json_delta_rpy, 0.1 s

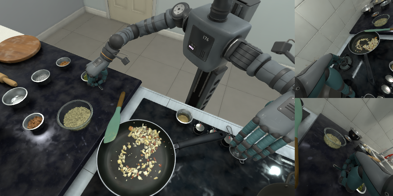R 561 -166 31, 18 0 -98, 98 5 18, 0, tips 18 36 106, 19 53 108, 6 44 67, -10 41 61, -21 40 55. L 350 386 246, 0 0 -100, -100 0 0, 96, tips 15 12 123, 21 -106 124, 4 -106 125, -13 -107 122, -28 -104 102. Camera 676 376 628, -36 -47 -80, -82 57 3

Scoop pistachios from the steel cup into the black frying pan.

{"right": {"position": {"x": -0.3, "y": 1.1, "z": -1.5}, "rotation": {"roll": -3.4, "pitch": -0.4, "yaw": -0.2}}}
